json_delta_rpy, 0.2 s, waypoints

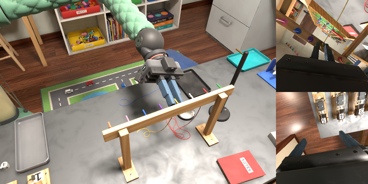R 885 53 178, 0 0 -100, 0 100 0, 110. L 753 806 177, 96 -10 -24, 0 92 -39, 17. Camera 1037 585 586, -63 26 -73, 40 92 -1

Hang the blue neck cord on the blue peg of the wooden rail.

{"right": {"position": {"x": -0.1, "y": -0.1, "z": 0.1}, "rotation": {"roll": 0.1, "pitch": -0.1, "yaw": 0.0}}, "left": {"position": {"x": -7.5, "y": 0.6, "z": -0.6}, "rotation": {"roll": 0.1, "pitch": 0.0, "yaw": 0.0}}}
